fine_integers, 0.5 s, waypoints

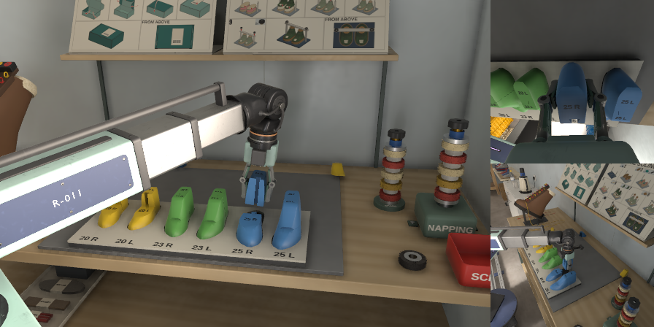R 696 38 82, -6 10 -99, 58 -80 -12, 44. Base. Camera 38 -641 532, 63 68 -37, 73 -68 -2
69646,3825,8182,-28807,-9344,462,4365,0,0,0

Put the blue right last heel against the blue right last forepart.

67880,2344,8010,-28790,-9341,529,3242,-26,21,0
